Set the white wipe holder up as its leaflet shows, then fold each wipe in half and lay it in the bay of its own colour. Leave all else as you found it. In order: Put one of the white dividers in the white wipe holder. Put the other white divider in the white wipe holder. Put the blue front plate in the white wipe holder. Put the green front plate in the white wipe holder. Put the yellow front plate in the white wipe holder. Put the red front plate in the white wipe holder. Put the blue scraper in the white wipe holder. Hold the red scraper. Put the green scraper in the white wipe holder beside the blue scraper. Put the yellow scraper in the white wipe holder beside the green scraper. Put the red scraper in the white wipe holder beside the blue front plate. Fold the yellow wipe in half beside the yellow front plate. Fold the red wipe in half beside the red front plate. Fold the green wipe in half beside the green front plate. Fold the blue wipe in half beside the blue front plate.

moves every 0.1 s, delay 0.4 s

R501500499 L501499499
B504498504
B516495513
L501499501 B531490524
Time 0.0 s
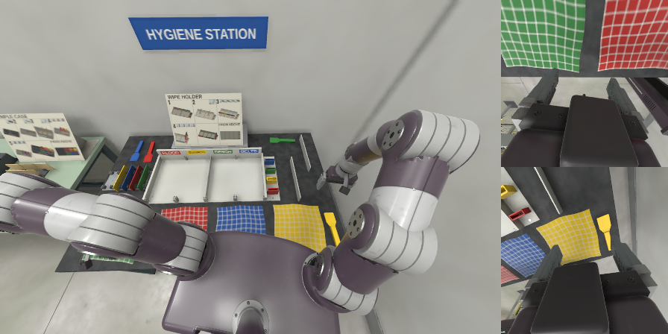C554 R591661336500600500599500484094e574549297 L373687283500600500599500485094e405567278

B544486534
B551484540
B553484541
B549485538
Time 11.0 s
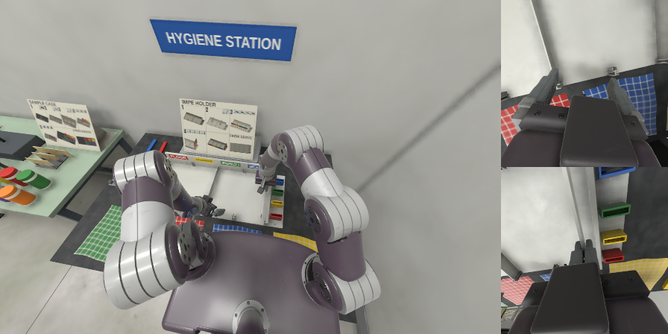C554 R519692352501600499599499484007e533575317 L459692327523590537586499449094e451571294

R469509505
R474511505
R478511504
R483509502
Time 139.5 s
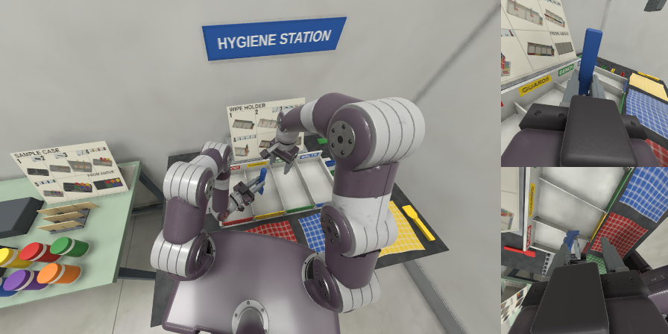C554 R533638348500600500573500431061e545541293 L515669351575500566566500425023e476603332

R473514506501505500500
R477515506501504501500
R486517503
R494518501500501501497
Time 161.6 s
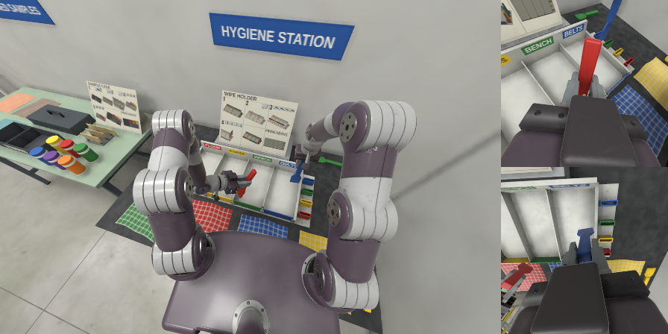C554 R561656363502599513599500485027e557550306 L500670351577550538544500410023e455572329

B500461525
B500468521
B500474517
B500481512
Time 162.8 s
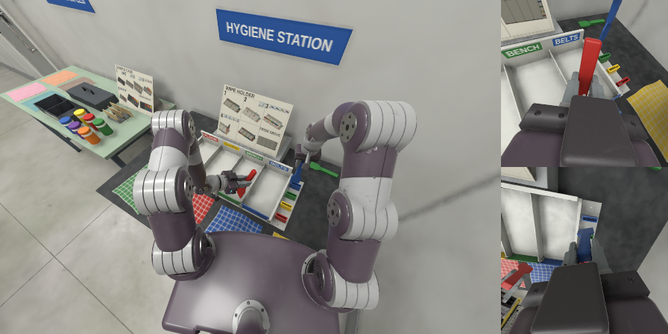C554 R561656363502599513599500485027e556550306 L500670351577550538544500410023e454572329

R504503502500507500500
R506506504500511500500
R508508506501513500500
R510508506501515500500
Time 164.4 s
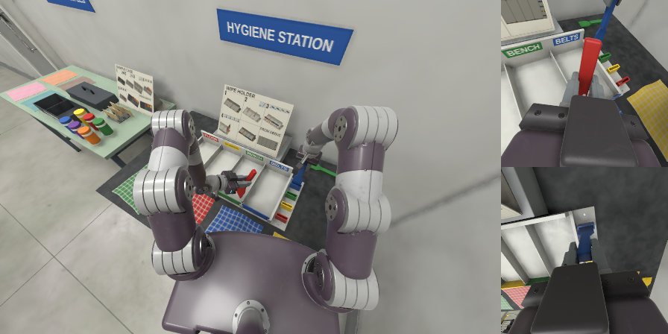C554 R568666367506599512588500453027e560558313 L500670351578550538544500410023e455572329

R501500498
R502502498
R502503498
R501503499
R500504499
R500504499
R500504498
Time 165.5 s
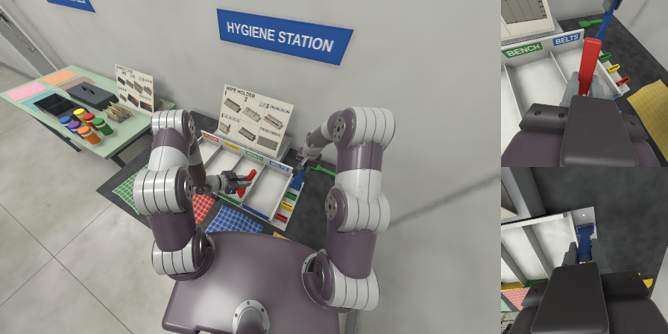C554 R568669367506599512588500453027e560559314 L500670351578550538544500410023e455572329

R500505499
R500504499
R500504499
R500505499
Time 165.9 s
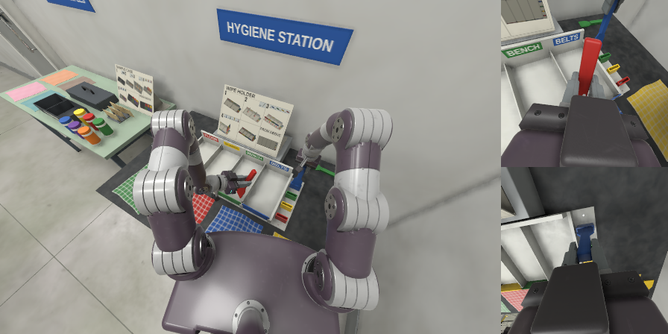C554 R568671367506599512588500453027e560561315 L500670351578550538544500410023e455572329

R500505499
R500504499
R500504498
R500504498
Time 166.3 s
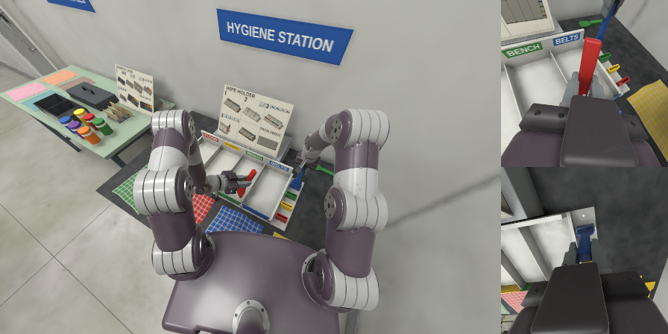C554 R568673367506599512588500453027e560562316 L500670351578550538544500410023e455572329

R500505498
R500505499
R500504499
R500504499
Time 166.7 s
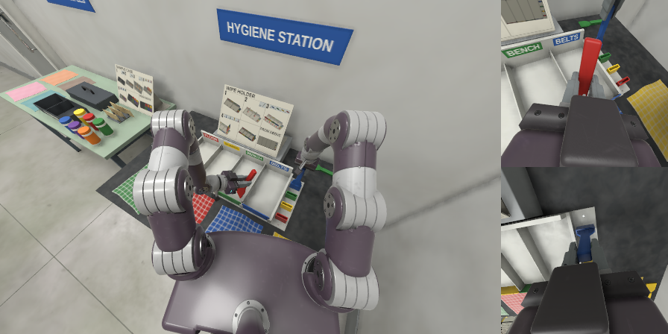C554 R568676367506599512588500453027e560564318 L500670351578550538544500410023e455572329

R501504499
R501504499
R500504499
R500504499
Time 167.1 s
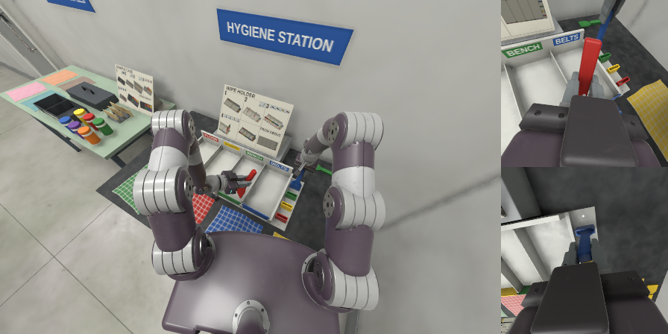C554 R568678367506599512588500453027e561565319 L500670351578550538544500410023e455572329

R500499499
hold
R500499499
hold
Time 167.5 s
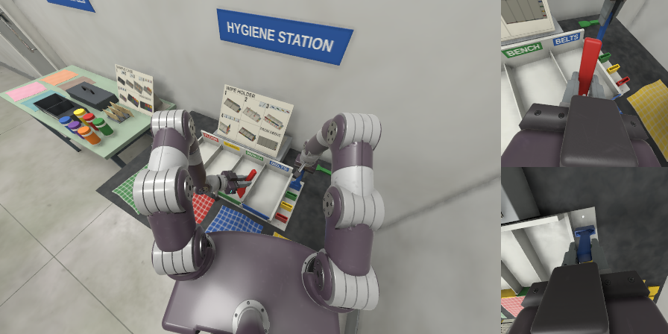C554 R569680367506599512588500453027e561567319 L500670351578550538544500410023e455572329

hold
hold
hold
hold
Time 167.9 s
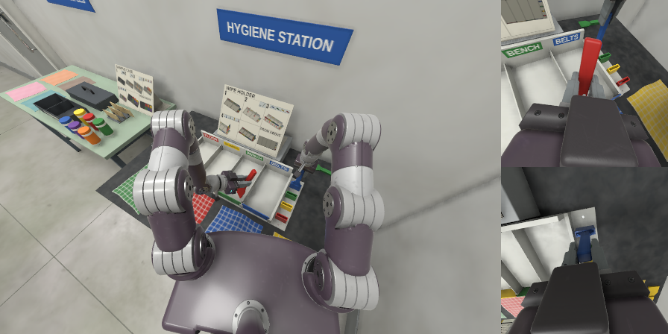C555 R569680367506599512588500453027e561567319 L500670351578550538544500410023e455572329

R500499499500501500510
R500498499500501500509
R500497499500500500517
R499491498
R499484497
R499477496
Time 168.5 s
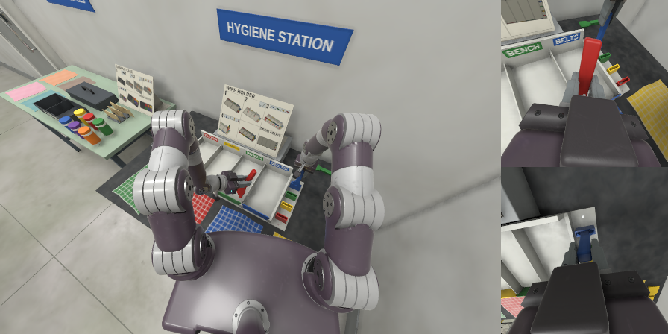C554 R569680367506599512588500453029e561566319 L500670351578550538544500410023e455572329

R499473496
R501473497500502500500
R505478497500504500500
R513487499501508501500
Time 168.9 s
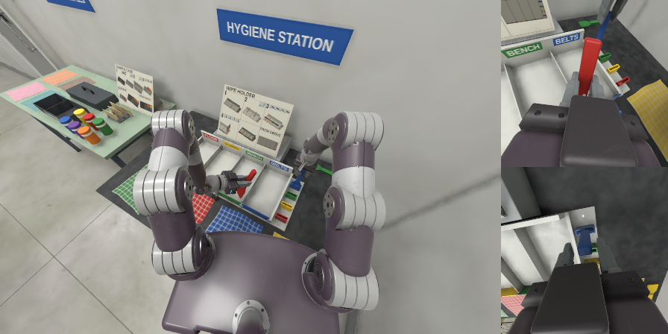C555 R568677367506599512588500453046e560564318 L500670351578550538544500410023e455572329

R521494500501513502500
R526499502501515502500
R527501502501516502497
R527501502501517502500
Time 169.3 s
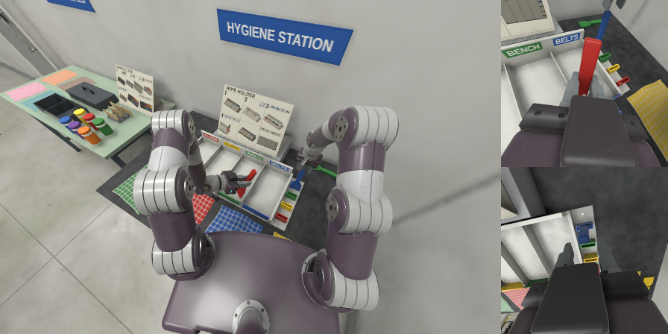C554 R569666366507599513587501450046e560557313 L500670351578550538544500410023e455572329

R527501501502517502500
R528501502502517502500
R528501502502516502500
R527501502502516502500
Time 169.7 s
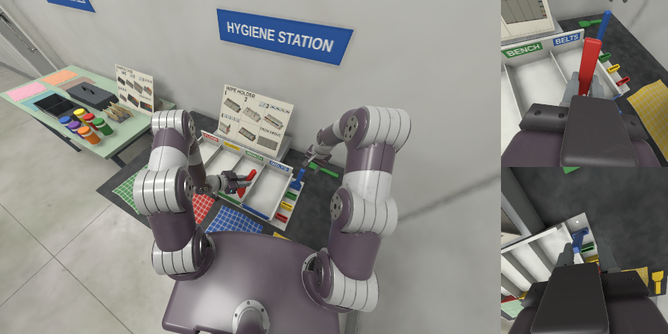C554 R577665366506599513577504436045e566558312 L500670351578550538544500410023e455572329

R527501502502516502500
R527501502501517502500
R527501502501517502497
R527501502502516501500
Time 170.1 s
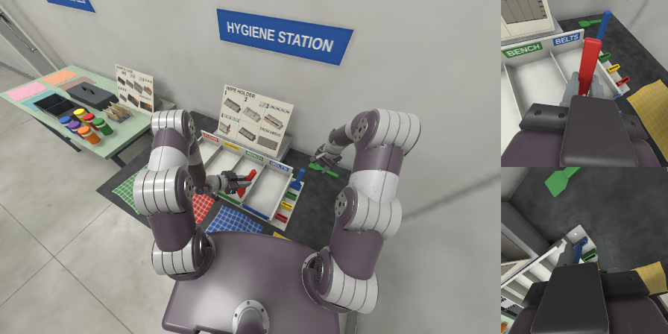C554 R589666368505599513558507419043e573560313 L500670351578550538544500410023e455572329

R527501502502516501500
R526503502502517502500
R523506504502517502500
R519510507502516501500
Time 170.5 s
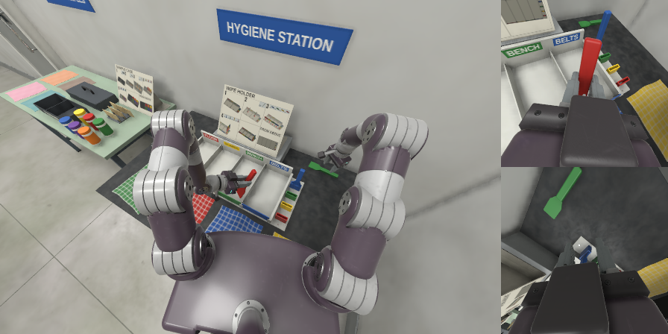C554 R600667369505599514537511408042e579564313 L500670351578550538544500410023e455572329

R516514510502516501500
R513516512502516501500
R512517512503517500500
R513517512503517500500
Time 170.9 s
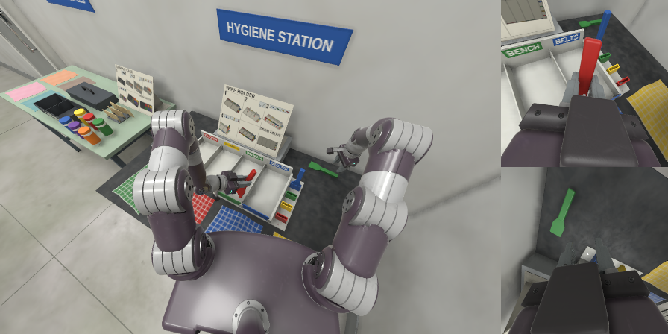C554 R612668370505599514513514402040e585568314 L500670351578550538544500410023e455572329

R513518512503516501500
R512518512503516501500
R512518512503517500500
R512518512503516500500
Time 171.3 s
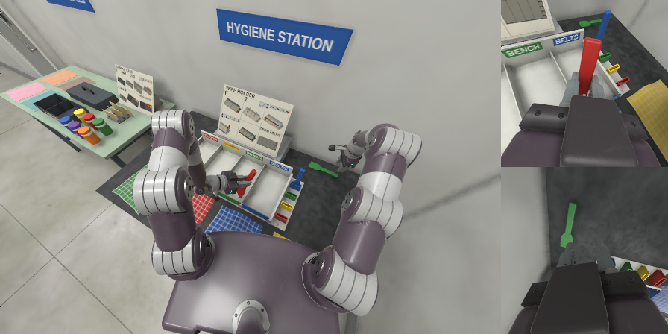C555 R619676375507599515486516402040e588577317 L500670351577550538544500410023e455572329

R512517511503515500500
R509513509502513500500
R506508506502509500500
R503504503501504500500
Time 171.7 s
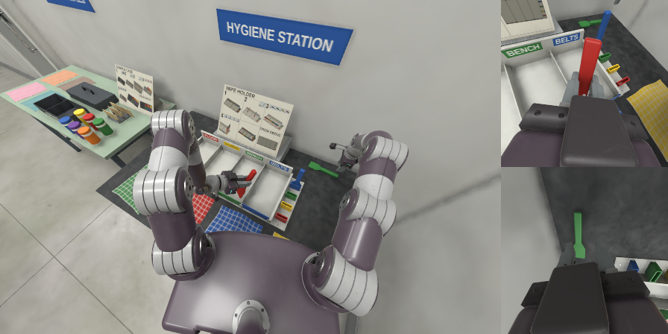C554 R625684381510598516462519409040e591588321 L500670351577550538544500410023e455572329

hold
hold
hold
hold
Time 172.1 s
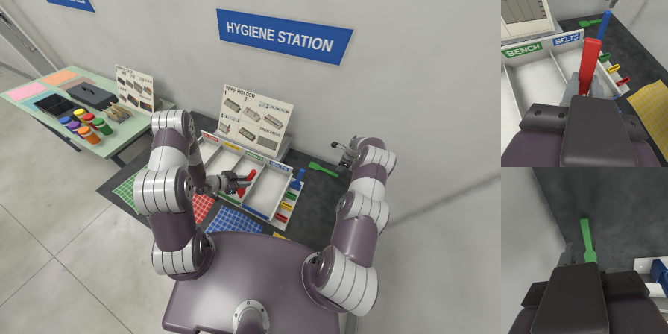C555 R629690385512598517446521418040e592599322 L500670351577550538544500410023e455572329

hold
R498498500
hold
hold
hold
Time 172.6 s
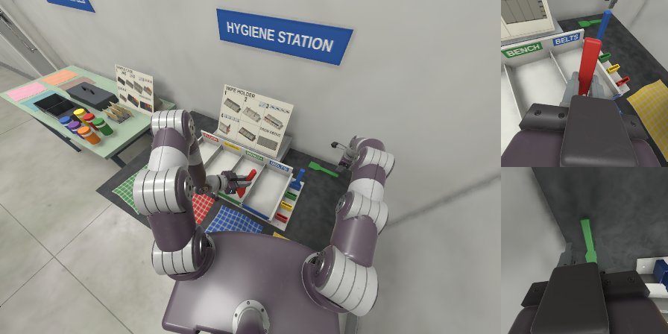C555 R629690385512598517445521419040e593600323 L500670351578550538544500410023e455572329

R499500499
R499503499e500506500 L499498499e501499498
R499507499e500510500 Le501499495
R500511499e500514500 Le502500492
R500514499e500517500 Le501500492
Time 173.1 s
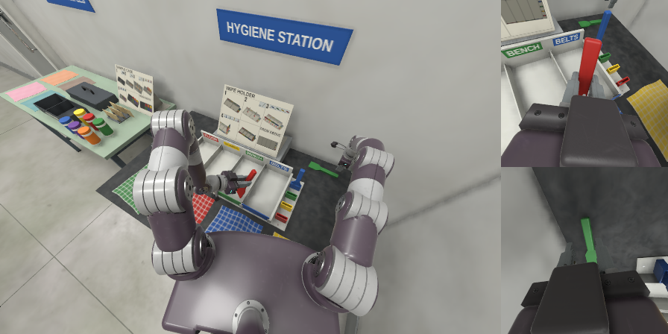C555 R629690385512598517445521419040e592600323 L500670351578550538544500410023e455572329

R500517498e500519500 Le501501492
R499518499e499520500 L500499499e502501490
R499516499e500519500 Le502501489
R499514499e499518500 Le502502488
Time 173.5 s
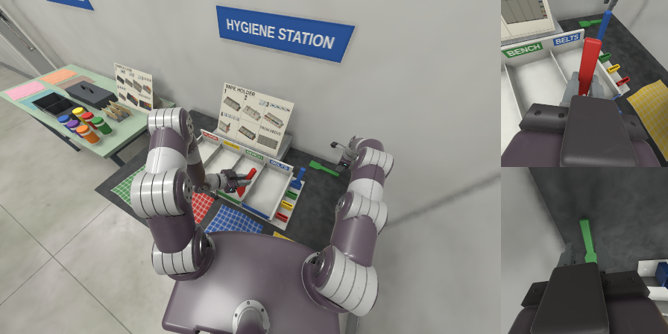C555 R629691386512598517445521419040e593600323 L500667351577550538544500410023e455568327

R500511499e499515499 L500500499e502503489
R499508499e500512500 Le501503493
R499503499
hold
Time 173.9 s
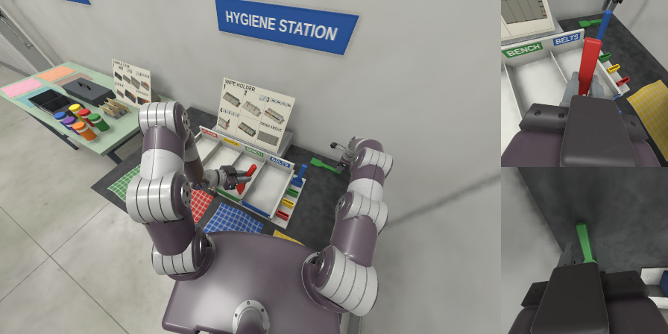C555 R629692385512598517445521419040e592600323 L500659351577551538544500410023e455561323

hold
hold
R500501500500500500497
R501504500
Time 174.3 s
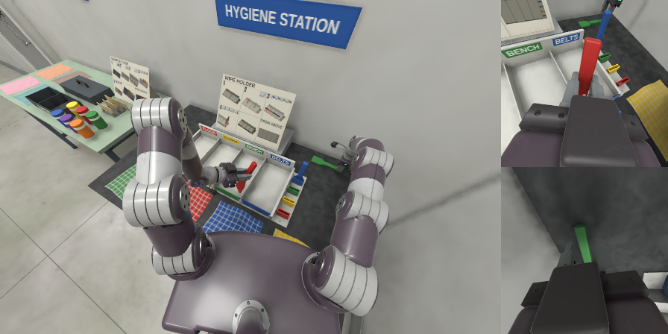C554 R629691386512598517445521419040e592600323 L500655351578550538544500410023e456558319

R502508501 L499499499
R503510502
R503512502
R503511503501499500500
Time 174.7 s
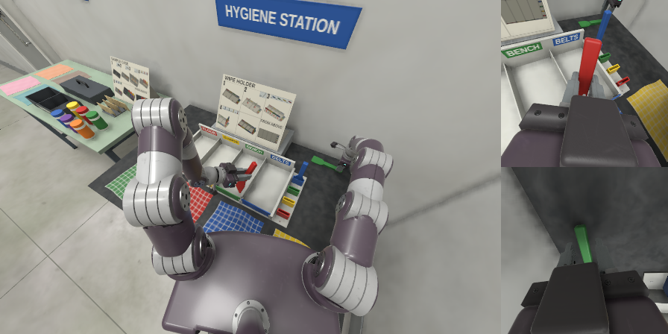C554 R629691386512598517445521419040e592601323 L500655351578550538544500410023e456558319

R502508502
R501505501
R500502500
hold
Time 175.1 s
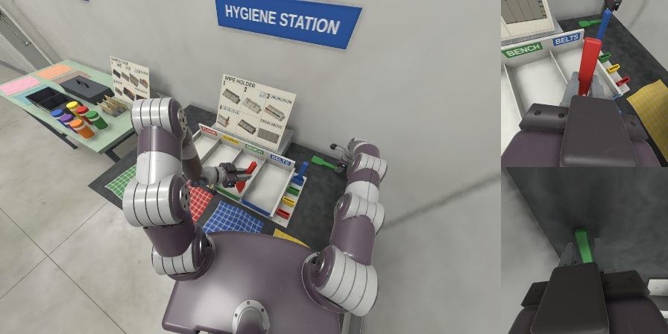C555 R630695387512598517445520419037e593607323 L500655351578550538544500410023e456558319

hold
hold
R500500499
R500502500
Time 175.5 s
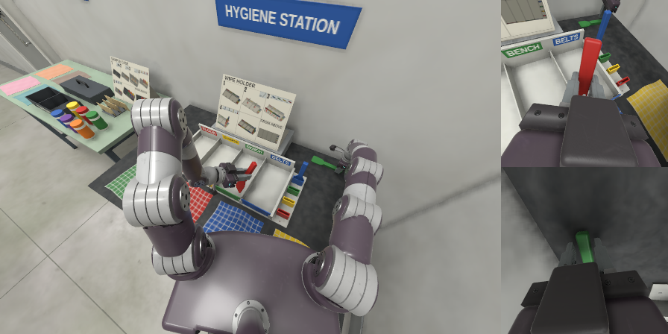C554 R631698388511598517446521418037e593612323 L500655351578550538544500410023e456558319

R499503500
R499503499
R499503499
R500503499
R499503499
R499503499
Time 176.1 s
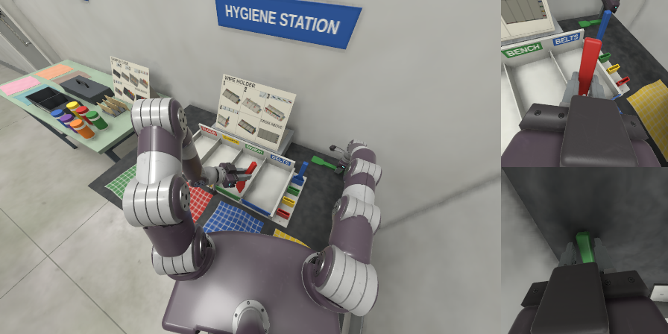C554 R631700388511598517446521418037e593614323 L500655351578550538544500410023e456558319

R499503499500499500500
R499499499500500500500
hold
hold
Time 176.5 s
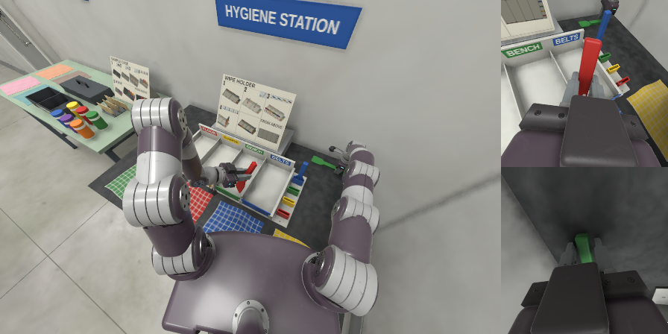C554 R631701388511598517446521418037e593617323 L500655351578550538544500410023e456558319

hold
hold
hold
R500499499500500500490
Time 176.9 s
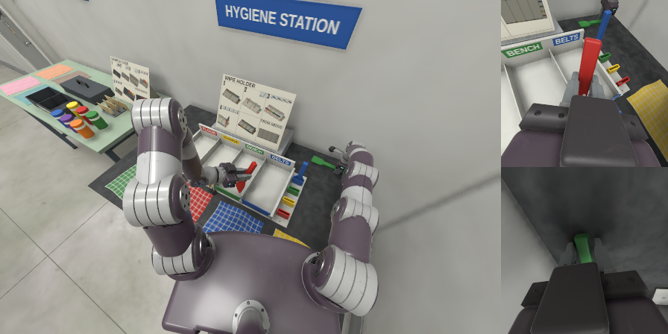C554 R631702388511598517446520418037e593618323 L500655351578550538544500410023e456558320

hold
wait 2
R499498499501499500491
hold
R499499499500500500500
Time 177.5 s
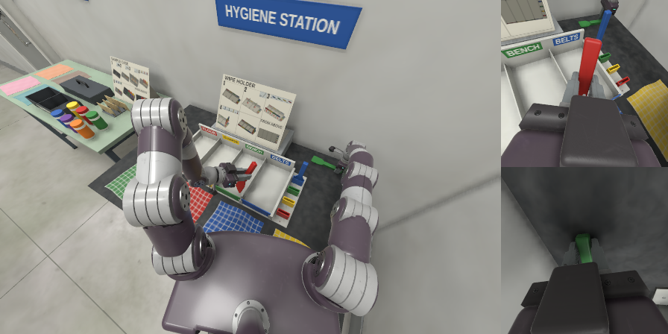C555 R631702388511598517446520418027e593618323 L500655351578550538544500410023e456558319

hold
R499499499500500500493
hold
R499499499500500499490
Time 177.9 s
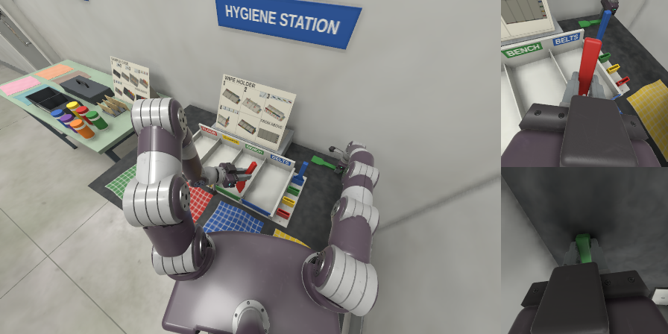C554 R631702388511598518447521418025e593618323 L500655351578550538544500410023e456558320

hold
hold
hold
hold
hold
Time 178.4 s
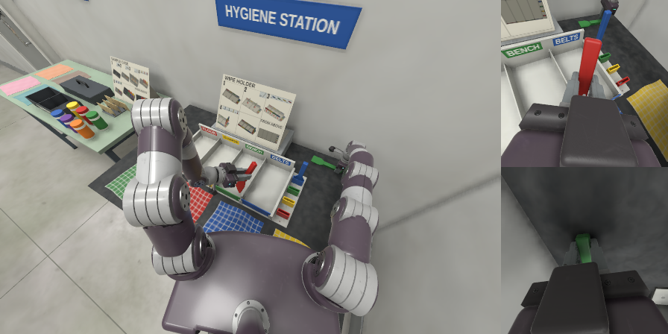C554 R631702388511598517447521418025e593618323 L500655351578550538544500410023e456558320

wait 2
R499497498
R498494497
R498489496
R497486495
R497484494
R497484494
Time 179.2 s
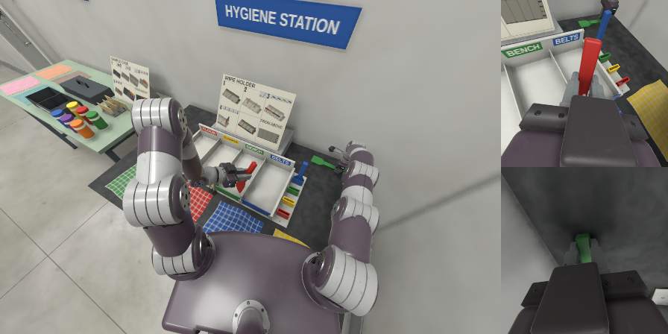C554 R631701388512598517447521418024e593617323 L500655351578550538544500410023e456558319

R497484494
R497485495500500501500
R498488496
R498491497
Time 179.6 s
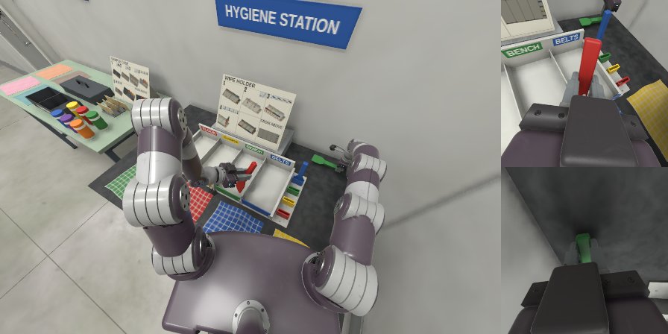C555 R630696387512598517447521418023e593608323 L500655351578550538544500410023e456558319

hold
hold
hold
hold
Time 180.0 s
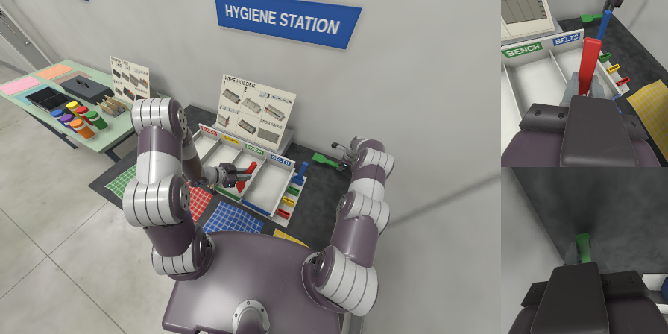C554 R630691385511598517447521418023e593601322 L500655351578550538544500410023e456558319

R497490495500494499500 L499500499500500501500
R496482492500488497500 L499501498499500502500
R495477490500485496500 L498501498499500503500
R494478490500485496500 L498501498499500503500
R494480490501485497500 L498502498498500503500
